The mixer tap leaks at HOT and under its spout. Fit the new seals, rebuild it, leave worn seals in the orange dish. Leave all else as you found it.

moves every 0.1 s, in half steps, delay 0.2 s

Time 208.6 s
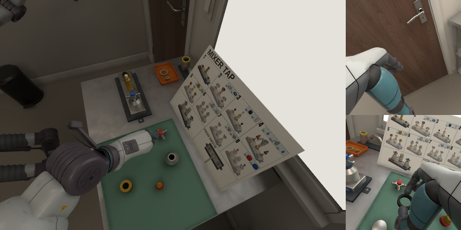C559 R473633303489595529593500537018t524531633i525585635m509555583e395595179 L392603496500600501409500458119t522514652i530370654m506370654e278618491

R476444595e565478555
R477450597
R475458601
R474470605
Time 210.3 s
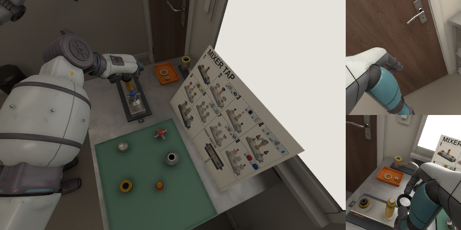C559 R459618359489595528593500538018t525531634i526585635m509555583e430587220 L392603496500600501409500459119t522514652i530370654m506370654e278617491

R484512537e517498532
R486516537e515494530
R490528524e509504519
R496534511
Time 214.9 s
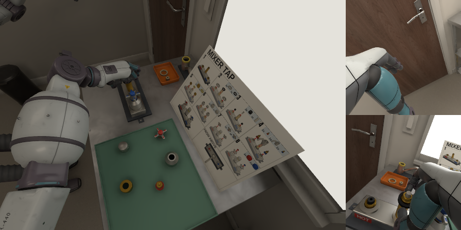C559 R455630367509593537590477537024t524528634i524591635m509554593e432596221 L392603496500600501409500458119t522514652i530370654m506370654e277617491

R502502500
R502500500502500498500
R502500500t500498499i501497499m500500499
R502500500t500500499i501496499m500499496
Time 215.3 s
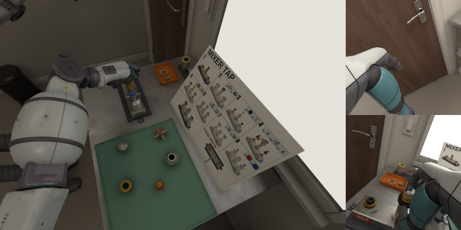C559 R456630367511592537589475537021t524531634i524592636m509554593e431596221 L392603496500600501409500458119t522514652i530370654m506370654e277617491

hold
Rt500502499i500496499m500500496
R500500500m500500496
Rm500500496
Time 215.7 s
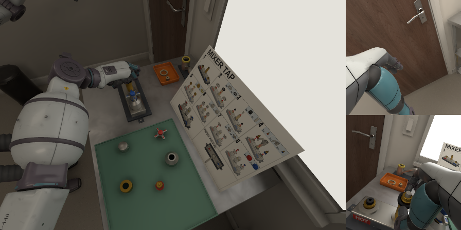C559 R456630367511592538589474537021t524530633i525589635m509554589e431596221 L392603496500600501409500458119t522514652i530370654m506370654e277617491

Rt500502500m500500496
R500500500499502504500m500500496
R502498500494502515500
R502496502490500526500m500501497
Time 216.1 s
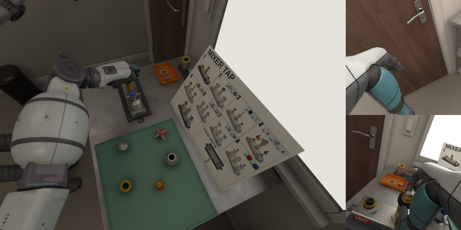C559 R456630367511592538589474537021t524530633i525589635m509554584e431596221 L392603496500600501409500459119t522514652i530370654m506370654e277617491

R504494501489498530500
R504496501488500528500t500503499
R502500500491500520500
R500502502
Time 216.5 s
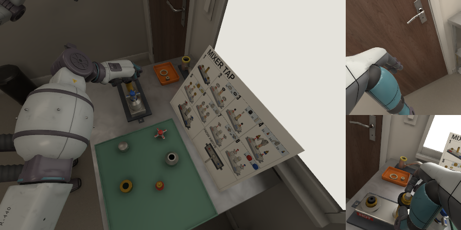C559 R456630367493595530593495538021t524530633i525589635m509555581e433593224 L392603496500600501409500458119t522514652i530370654m506370654e277617491

R500504500498500502500
R502508500
R502510500
R500510500e500498498
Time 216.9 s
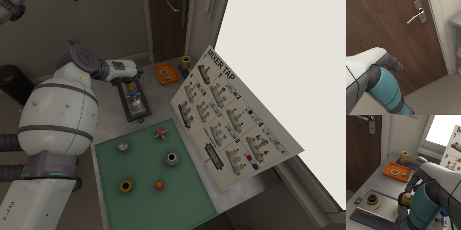C559 R456631367489595528593500538021t524530633i525589635m509555581e434592226 L392603496500600501409500459119t522514652i530370654m506370654e277617491

R500508500
hold
hold
hold
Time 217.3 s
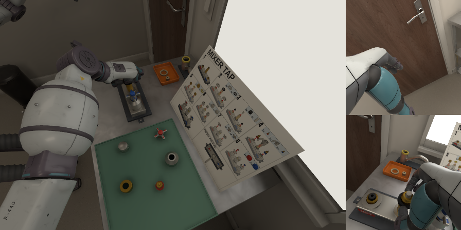C559 R456632367489595528593500537021t524530633i525589635m509555581e434592226 L392603496500600501409500459119t522514652i530370654m506370654e278618491

hold
R500504500
R500508500
R500510500
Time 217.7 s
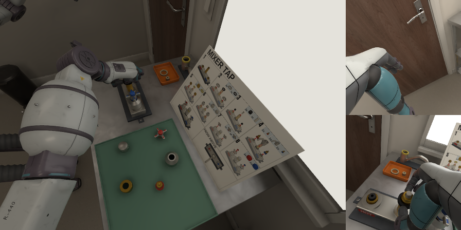C559 R456632367489595528593500537021t524530633i525589635m509555581e434592225 L392603496500600501409500458119t522514652i530370654m506370654e278618491

R500512500
R500512500
R500512500
R500510500
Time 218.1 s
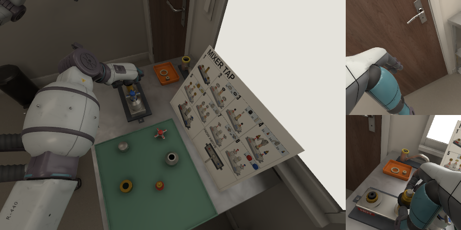C559 R456634367489595528593500538021t524530633i525589635m509555581e434593225 L392603496500600501409500458119t522514652i530370654m506370654e278618491

R500512500
R500514500t500501500i500498500m500500501
R500514500m500500503
R500512500
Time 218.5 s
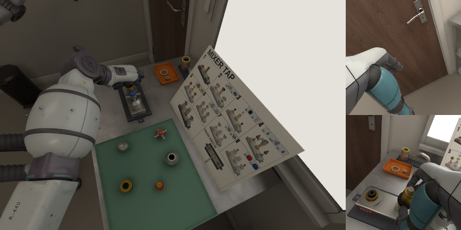C559 R455636367489595528593500538021t524530633i525589635m509555581e434594225 L392603496500600501409500458119t522514652i530370654m506370654e278618491

R500510502m500500503
R500512502
R500512500
R500514500t500503499
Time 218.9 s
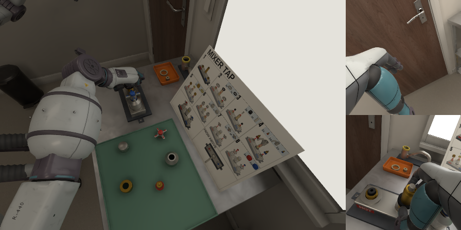C559 R456639367489595529593500538022t524530633i525589635m509555584e434596225 L392603496500600501409500459119t522514652i530370654m506370654e278618491

R500512500
R500514500
R500514500e500498498
R500514502
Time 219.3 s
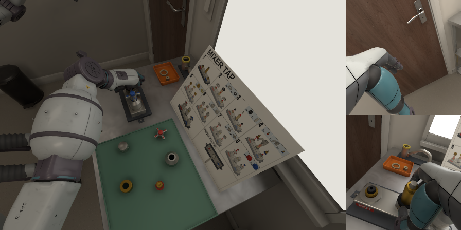C559 R456641367489595529593500538021t524530633i525588635m509555584e434597225 L392603496500600501409500458119t522514652i530370654m506370654e278618491

R500510502
R500512500
R500514500
Rm500500499
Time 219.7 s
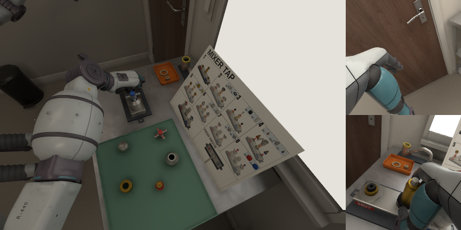C559 R456643367489595529593499537021t524530633i525588635m509555584e433597225 L392603496500600501409500459119t522514652i530370654m506370654e278618491

R500500500
Ri501497499
Rm500500499
hold
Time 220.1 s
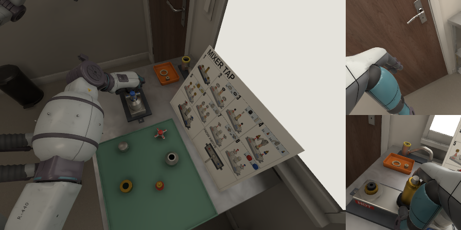C559 R455644367489595529593500538021t524530632i525589635m509555584e433598225 L392603496500600501409500458119t522514652i530370654m506370654e278618491

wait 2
R500500502t500502500i500498500
R500498502t500501500i500499500
Rt500499500i500501500
R500496500
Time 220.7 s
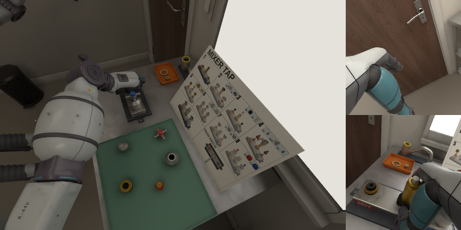C559 R455644367489595528593500537021t524530633i525589635m509555583e433598225 L392603496500600501409500458119t522514652i530370654m506370654e278618491

R500488500t500499500i500501500
R500474500t500499500i500501500
R500448502t500496501i499504501
R500424500t500497500i499503501e501462504
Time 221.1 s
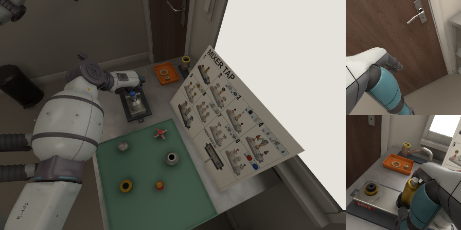C559 R456642367489595529593500538024t524529633i525590635m509555583e433597225 L392603496500600501409500458119t522514652i530370654m506370654e278618491

R500408500i500501500
R498402500t500499499i500500499m500500501
R498416500t500499500m500499505
R502428500t500499500m500500507e501464508
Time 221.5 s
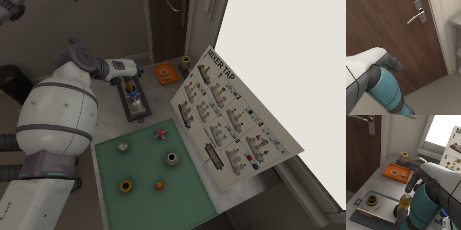C559 R455625367489595529593499538028t524526633i525592636m509555583e434589226 L392603496500600501409500458119t522514652i530370654m506370654e277617491

R502452500t500499501m500500507
R500468500
R500486500m500500503
R500496500
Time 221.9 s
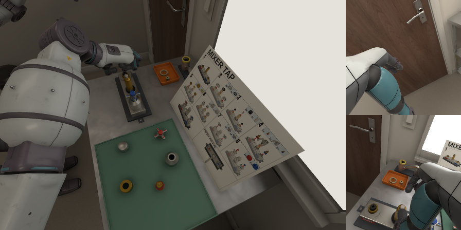C559 R456613367489595528593499538029t524524633i525593635m509555591e434584227 L392603496500600501409500459119t522514652i530370654m506370654e278618491

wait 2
Rt500499501i500501502m500500501
Rt501494509i500509511m499501514
Rt501481518i502523518m498513538
Rt500470517i504531515m499548556
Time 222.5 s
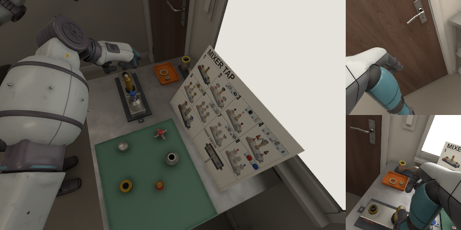C559 R456613367489595528593500538029t524524634i525593636m509555593e434584227 L392603496500600501409500458119t522514652i530370654m506370654e278618491

Rt500470508i508524506m501571544
Rt497483501i507510500m502552520
Rt497493499i505503499m502529502
Rt497497499m501512499
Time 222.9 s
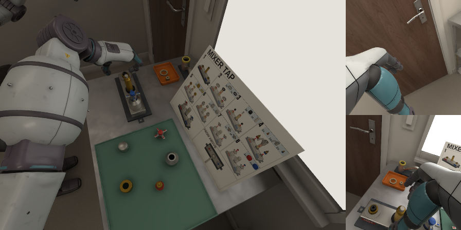C559 R456613367489595528593500538109t525491653i530628654m508611655e434584227 L392603496500600501409500458119t522514652i530370654m506370654e278618491

hold
Rt500499500
R501498496t500504501i500499500m500494500
R504492487t500508501i500495499m500490500
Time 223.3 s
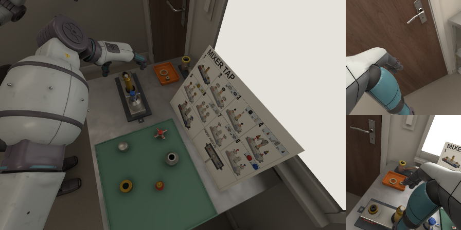C559 R456613367489595528593500538119t521486652i533626655m509629654e434584227 L392603496500600501409500458119t522514652i530370654m506370654e278618491

R513490466498500500500t500511501i500493499m500488500
R524494435494500499500t500512501i501493499m500489501
R534498410491500497500i501493499m500489500e465504433
R538500395491500497500i500492500m500489500e456502424
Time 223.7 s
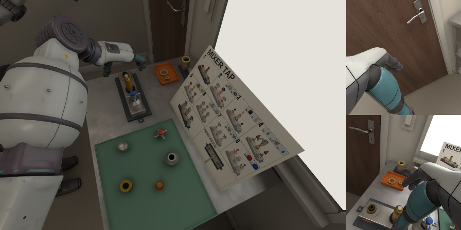C559 R457612364489595528593500538107t521493653i533619655m509620654e433584225 L392603496500600501409500458119t522514652i530370654m506370654e278618491

R542502390491500495500t500502498i500490500m500489500e451504423
R541502388491500495500t500505499i500490500m500490500e447504423
R539508389491500497500t500509500i500489500m500490500
R542506390491500497500t500510500i500490500m500489500
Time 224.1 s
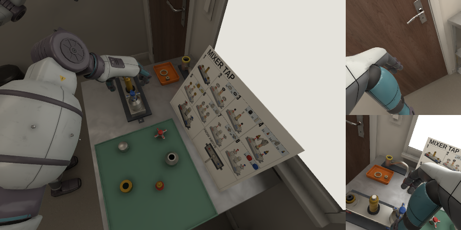C559 R465612341492597522593500538082t522503653i534607655m509604655e422585206 L392603496500600501409500458119t522514652i530370654m506370654e278618491

R542514390490500498500t500511500i500489500m500489500
R542520390489500496500t500511500i500489500m500489500
R540528391489500496500t500511500i500489500m500495500
R540532393489500496500t500510500i500495500m500495500e447510448
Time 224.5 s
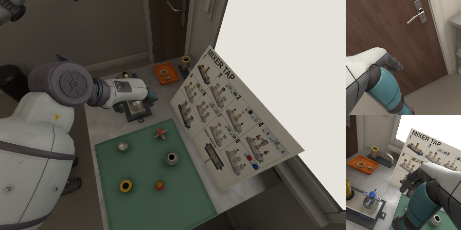C559 R473613321493598517593500538060t522514653i534595655m509592655e414588196 L392603496500600501409500459119t522514652i530370654m506370654e277618491

R540536395490500498500t500510500i500496500e448508453
R540538396491502497500t500501500e451508457
R540538395491502495500t500503499i500496499m500497499
R538538395491500495500t500502500i500499500m501500500
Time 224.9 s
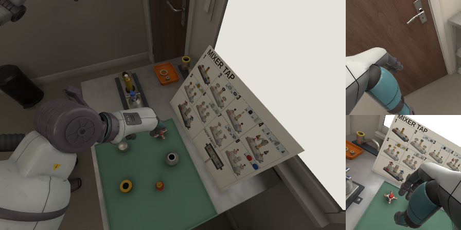C559 R481620299496599510592500538038t522526653i534586655m509585655e403590185 L392603496500600501409500459119t522514652i530370654m506370654e278618491

R537534399491500495500t500501500m501500500
R532532410491500497500t500504500i500499500m500499500
R525526429491500497500t500501500i500501500m500501500
R517516455t500503500
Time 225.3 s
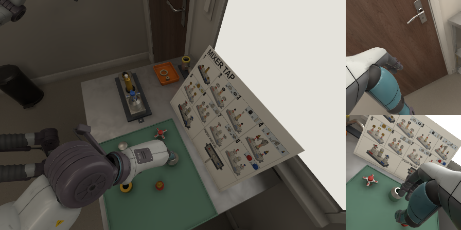C559 R490628275499600503593500538034t522529653i534583655m510583654e391593177 L392603496500600501409500459119t522514652i530370654m506370654e278618491

R510508476m500501500
R503504491
hold
hold
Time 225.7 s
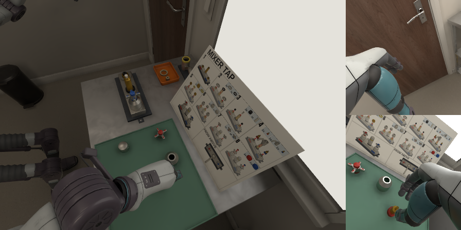C559 R493631267499600501593500538032t522532653i534584655m509584654e389594175 L392603496500600501409500458119t522514652i530370654m506370654e278618491

R500500500
R500502500
R500514500
R500530502498502498500
R500548502
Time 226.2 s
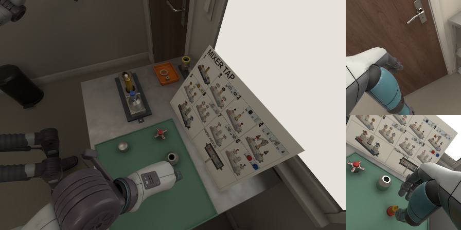C559 R493632267500600500593500538032t522532653i534584655m509584654e389594175 L392603496500600501409500458119t522514652i530370654m506370654e278618491

R500558502
R500552500
R500536500
R500516498
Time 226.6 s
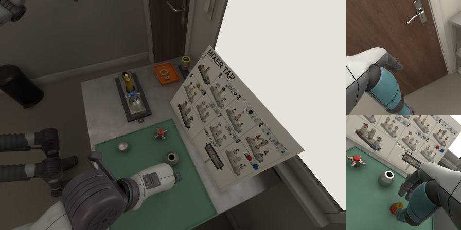C559 R493641267500600499593500537032t522532653i534584655m509584654e389595175 L392603496500600501409500459119t522514652i530370654m506370654e278618491

hold
R500500500
hold
hold
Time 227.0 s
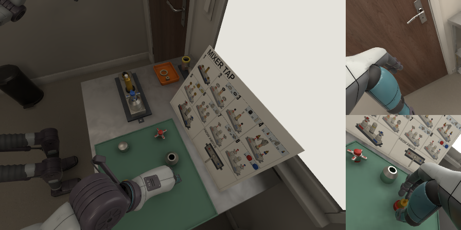C559 R493645267500600499593500537032t522532653i534584655m509584654e388595174 L392603496500600501409500459119t522514652i530370654m506370654e278618491

hold
Rt499501500i500498500m500498500
Rt499505500i500495500m500495500
hold
Rt500504500i500495500m500495500
Rt500504500i500495500m500495500
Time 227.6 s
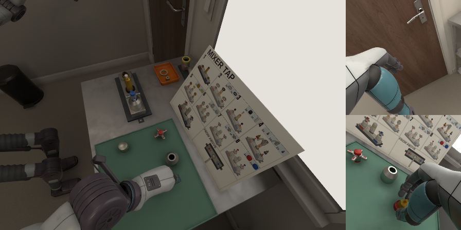C559 R493645267500600499593500537024t521536653i534580655m509580654e388595174 L392603496500600501409500458119t522514652i530370654m506370654e278618491

Rt500504500i500495500m500495500
Rt500504500i500495500m500495500
Rt500499500i500495500m500495500
Rt500501500i500499500m500499500
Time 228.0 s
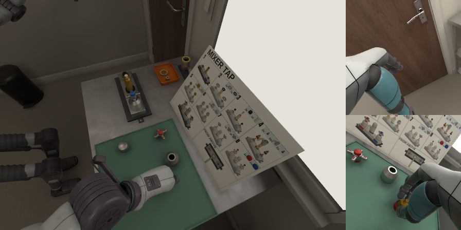C559 R493645267500600499593500537015t521539653i534575655m509575654e388595174 L392603496500600501409500458119t522514652i530370654m506370654e278618491

Rt501506498i499499499m499499499
Rt501511497i499498498m499498498
Rt501511497i499497498m500497498
R500496500t500507499
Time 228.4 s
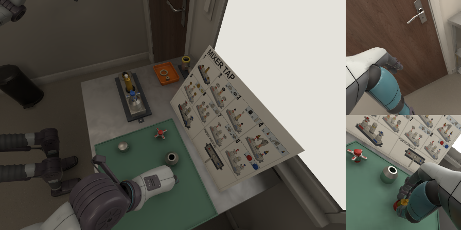C559 R493645267500600499593500537011t522541653i533573654m509573654e388595174 L392603496500600501409500458119t522514652i530370654m506370654e278618491

R500484500t500506499
R498466502
R494442515
R489426532
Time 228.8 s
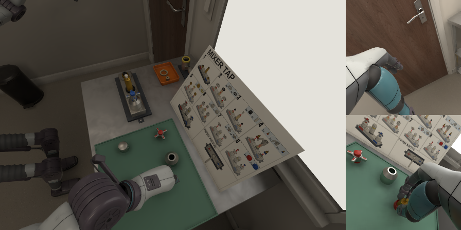C559 R493643267500600500593500537011t522542653i533573654m509573654e388595175 L392603496500600501409500458119t522514652i530370654m506370654e278618491

R477430560
R469446584t500508498i499495500m499496499e543486528
R463458601t500509497i499495499e550484535
R462462605t500510497e555484540
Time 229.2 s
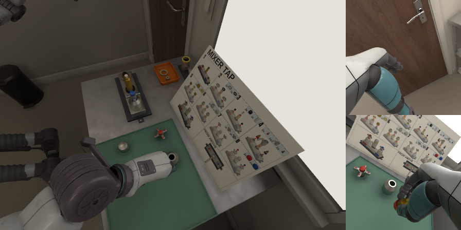C559 R489629278500600500593500537011t522542653i533573654m509573654e394593178 L392603496500600501409500458119t522514652i530370654m506370654e278617491

R460466605500498502500t501511497i499493498m500494498e558486546
R460464605e558482550
R460464605e562480557
R460464605e563478563
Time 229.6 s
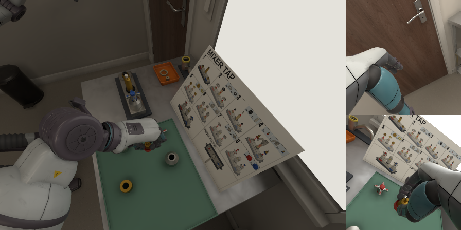C559 R482622296500600500593500538010t521542653i533572654m509572654e402591185 L392603496500600501409500458119t522514652i530370654m506370654e278618491

R460464605e564478571
R460462607e562474573
R460468607e561474580
R460472607e560474584
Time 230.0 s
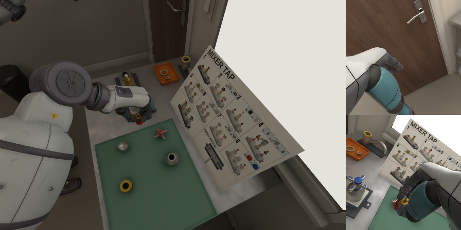C559 R474615317500600500593500538010t521542653i533572655m509572654e415587197 L392603496500600501409500458119t522514652i530370654m506370654e278618491

R458478608e554474587
R458482610e553476593
R458488610e550478597
R459492612e545474604
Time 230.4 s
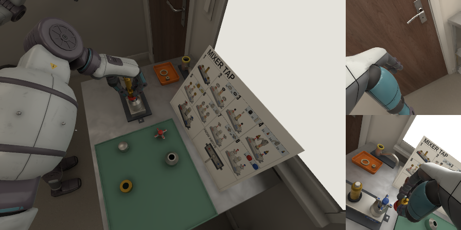C559 R464609342500600500593500538010t521542653i533572655m509572654e429580219 L392603496500600501409500458119t522514652i530370654m506370654e278618491

R457494612e540476603
R457498610e535478608
R462506603502500500500e528484601
R464520595
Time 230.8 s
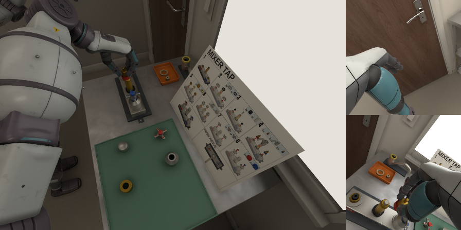C559 R457608362500600500593500538010t521542653i533572655m509572654e436576235 L392603496500600501409500458119t522514652i530370654m506370654e278618491

R469540586
R470558580
R477574558e513524555
R486574537
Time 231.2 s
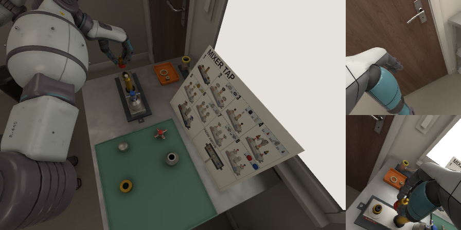C559 R449615383500600500593500538010t521542653i533572655m509572654e442576259 L392603496500600501409500458119t522514652i530370654m506370654e278618491

R494556515
R496540503t500509497i499495498m500496498
R500516500t500508498i499496499
Rt500507498m500497499
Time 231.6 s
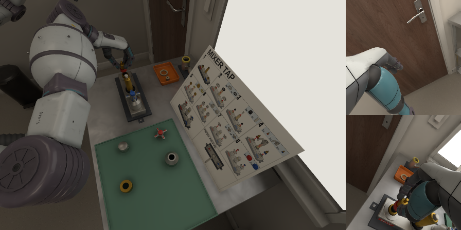C559 R447627388500600500593500538010t521542653i533572655m509572654e443581264 L392603496500600501409500458119t522514652i530370654m506370654e278618491

hold
hold
hold
R500502500
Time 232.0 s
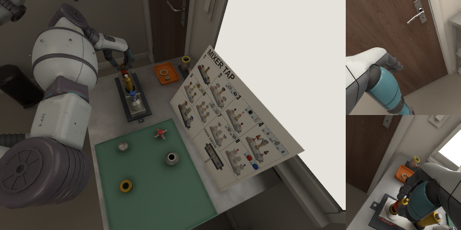C559 R447628388500600500593500538010t521542653i533572655m509573655e444582263 L392603496500600501409500458119t522514652i530370654m506370654e278618491

R500506500
R500510500
R502512500
R502512500
R500510500
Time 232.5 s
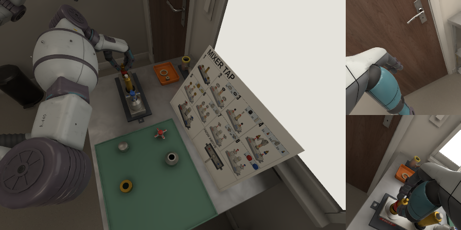C559 R447629388500600500593500538010t521542653i533572655m509573655e444583263 L392603496500600501409500458119t522514652i530370654m506370654e278618491

R500508500
R500508500
R500508500
R500506500t500509498m500495498
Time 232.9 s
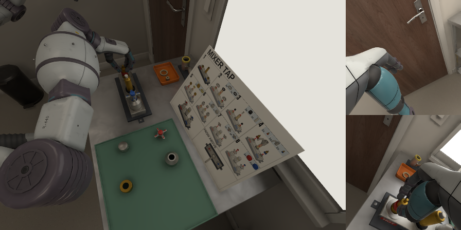C559 R447631388500600500593500538010t521542653i533572655m509573655e444584263 L392603496500600501409500458119t522514652i530370654m506370654e278618491

Rt501510498i499495498
R500502500498500502500t501511497i499494498
hold
R500502500500500500500
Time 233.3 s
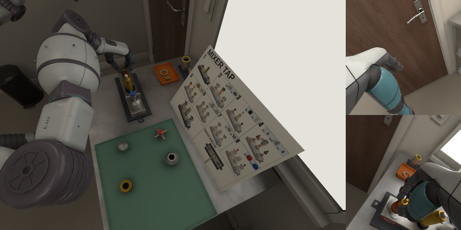C559 R447632388500600500593500538010t521541653i533572655m509572654e444585263 L392603496500600501409500458119t522514652i530370654m506370654e278618491

R500502500
hold
Ri499495498
Rt500505499i500498499m500498499
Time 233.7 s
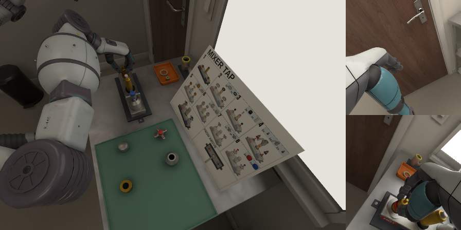C559 R447632388500600500593500538010t521542653i533572655m509572654e444585263 L392603496500600501409500459119t522514652i530370654m506370654e278618491

R500500500t500499500i500501500m500501500
hold
R500498500m500501500
R500490500t500499500i500501500m500501500
R500478500t500499500i500502500m500502500e498482500
